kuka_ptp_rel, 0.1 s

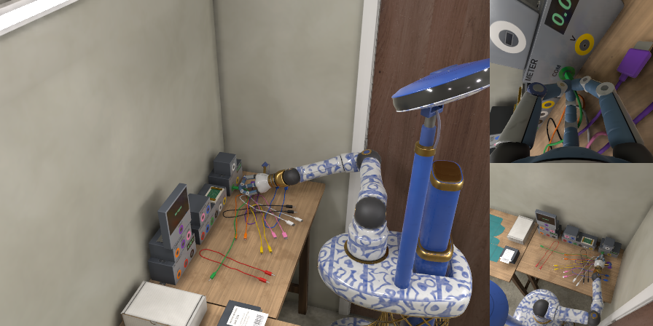R joints 94 88 73 104 22 -16 72, 607 -349 872, 92 -10 -39, -39 5 -92, 0, tips 0 -5 143, 6 3 142, -6 2 143. Torso joints 508. Base. Camera 140 1453 2189, 20 -82 -54, -98 -21 -4

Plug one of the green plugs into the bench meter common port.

PTP_REL {A1 -0.03, A2 -0.03, A3 -0.03, A4 -0.06, A5 0.03, A6 0.04, A7 0.00}
GRIP(40.2)
